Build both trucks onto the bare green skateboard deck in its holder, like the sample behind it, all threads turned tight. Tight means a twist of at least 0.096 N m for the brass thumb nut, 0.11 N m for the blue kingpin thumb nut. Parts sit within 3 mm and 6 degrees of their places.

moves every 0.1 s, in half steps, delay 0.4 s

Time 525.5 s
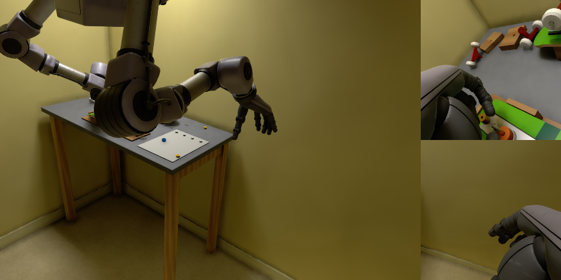C525 R536588452500600500577500564096t515488623i526605624m505606625r484606622l460602603e466548373 L381623580499600505542505409010t515471609i522436611m505457575r489460566l473462559e336543504

Li501495498m500478500
hold
hold
Lt500501500
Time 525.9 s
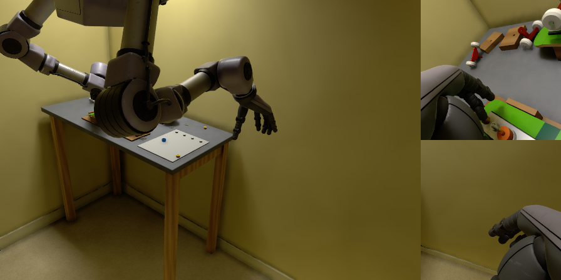C525 R536588452500600500577500564096t515488623i526605624m505606625r484606622l460602603e466548373 L381623580499600505542505409083t515506624i525399626m505415625r489460566l473462559e336543504

hold
hold
L500478500t500498501i500499500m500503501
L500454500t500495502i500503500m500506501
L503430500500502500500t500492501i499506500m500509500
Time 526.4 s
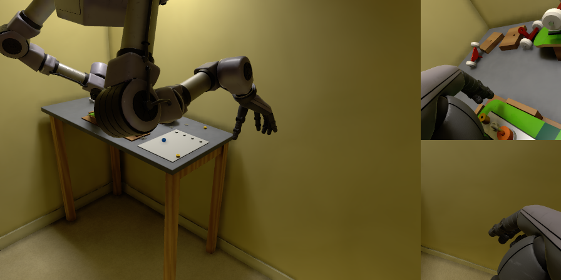C525 R536588452500600500577500564096t515488623i526605624m505606625r484606622l460602603e466548373 L381623580499600505542505409096t515512623i526399626m505394625r489460566l473462559e336543504

L510426503500506500500t500490501i499509500m500510500
L537454510497518500500t500489500i499509499m500511499
L564492518496532501500i499509499m500511500
L576516520496536501500i499509500m500511500
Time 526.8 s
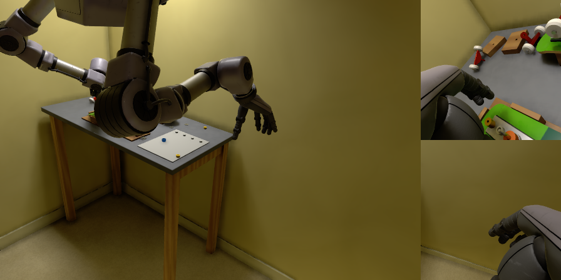C525 R536588452500600500577500564096t515488623i526605624m505606625r484606622l460602603e466548373 L381617580499600505542505409095t515509624i525401626m505398626r489460566l473462559e334541505

L564520518497532500500t500498498i499510500m500510500
L538514512499520498500t500494500i499511500m500510500
L515506504t500491500i499511500m500510500
Lt500490500i499510500m500511500
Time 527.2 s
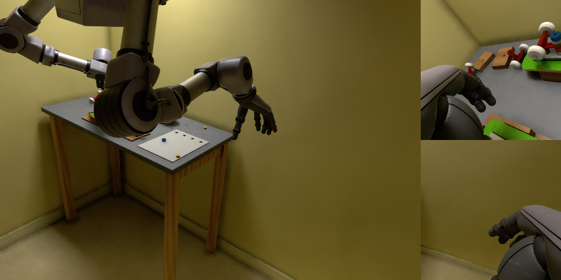C525 R536588452500600500577500564096t515488623i526605624m505606625r484606622l460602603e466548373 L391611582499600503525503403067t515497625i524415625m505414625r489460566l473462559e335542508

Lt500489500i499510500m500511500
Lt500489500i499505500m500510500
Lt500489500i499506500m500505500
Lt500489500m500503500
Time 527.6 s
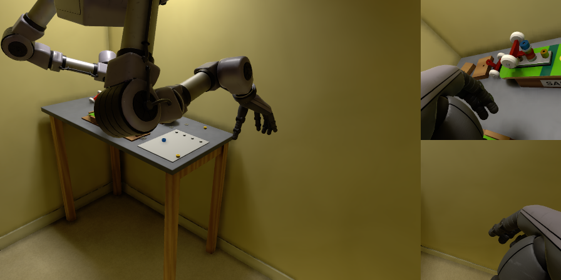C525 R536588452500600500577500564096t515488623i526605624m505606625r484606622l460602603e466548373 L396612584500600502516502401048t515489624i523427625m505426625r489460566l473462559e338546507

Lt500499500i500502500m500502500
Lt500496499i500504499m500504499r500500499l500500499
Lt500498500i500501500m500501500r500500501l500501500 B500500503
Lt500496500m500499500 B499504515
